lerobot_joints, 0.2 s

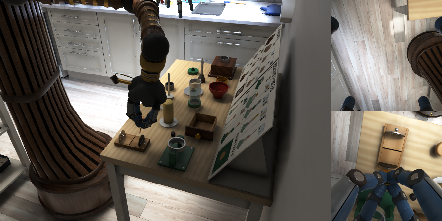R joints -17 82 96 95 87 89 61, 579 -543 1000, -21 2 -98, 75 64 -15, 3, tips 0 -11 178, 11 0 178, 0 11 179, -12 1 179. L joints 60 101 -94 106 -81 84 -25, 663 346 1141, 0 0 -100, 35 -94 0, 195, tips 0 110 179, 110 0 179, 0 -110 179, -110 0 179. Torso joints 408. Base. Camera 719 -1293 1576, -6 82 -57, 100 6 -3
{"right_j1.pos": -16.8, "right_j2.pos": 82.1, "right_j3.pos": 95.6, "right_j4.pos": 95.4, "right_j5.pos": 87.0, "right_j6.pos": 88.6, "right_j7.pos": 61.4, "right_grip.pos": 1, "right_thumb_x.pos": 0.0, "right_thumb_y.pos": -10.6, "right_thumb_z.pos": 178.4, "right_index_x.pos": 11.2, "right_index_y.pos": -0.2, "right_index_z.pos": 178.0, "right_middle_x.pos": -0.5, "right_middle_y.pos": 11.5, "right_middle_z.pos": 178.5, "right_ring_x.pos": -11.7, "right_ring_y.pos": 0.8, "right_ring_z.pos": 178.6, "left_j1.pos": 60.3, "left_j2.pos": 100.6, "left_j3.pos": -93.5, "left_j4.pos": 105.6, "left_j5.pos": -80.8, "left_j6.pos": 83.8, "left_j7.pos": -25.3, "left_grip.pos": 100, "left_thumb_x.pos": 0.0, "left_thumb_y.pos": 109.7, "left_thumb_z.pos": 178.8, "left_index_x.pos": 109.9, "left_index_y.pos": 0.0, "left_index_z.pos": 178.8, "left_middle_x.pos": 0.0, "left_middle_y.pos": -109.8, "left_middle_z.pos": 178.8, "left_ring_x.pos": -109.8, "left_ring_y.pos": 0.0, "left_ring_z.pos": 178.8, "t1.pos": 407.6, "forward.pos": 0.0, "left.pos": 0.0, "turn_left.pos": 0.0}

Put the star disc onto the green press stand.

{"right_j1.pos": -14.3, "right_j2.pos": 81.2, "right_j3.pos": 93.7, "right_j4.pos": 85.4, "right_j5.pos": 81.4, "right_j6.pos": 91.1, "right_j7.pos": 62.9, "right_grip.pos": 0, "right_thumb_x.pos": 0.0, "right_thumb_y.pos": 1.6, "right_thumb_z.pos": 171.8, "right_index_x.pos": -5.7, "right_index_y.pos": 0.5, "right_index_z.pos": 167.9, "right_middle_x.pos": 0.5, "right_middle_y.pos": -5.7, "right_middle_z.pos": 168.2, "right_ring_x.pos": 5.4, "right_ring_y.pos": -0.6, "right_ring_z.pos": 168.1, "left_j1.pos": 60.4, "left_j2.pos": 100.6, "left_j3.pos": -93.5, "left_j4.pos": 105.6, "left_j5.pos": -80.8, "left_j6.pos": 83.8, "left_j7.pos": -25.3, "left_grip.pos": 100, "left_thumb_x.pos": 0.0, "left_thumb_y.pos": 109.8, "left_thumb_z.pos": 178.8, "left_index_x.pos": 109.9, "left_index_y.pos": 0.0, "left_index_z.pos": 178.8, "left_middle_x.pos": 0.0, "left_middle_y.pos": -109.9, "left_middle_z.pos": 178.8, "left_ring_x.pos": -109.8, "left_ring_y.pos": 0.0, "left_ring_z.pos": 178.8, "t1.pos": 407.7, "forward.pos": 0.0, "left.pos": 0.1, "turn_left.pos": 0.0}
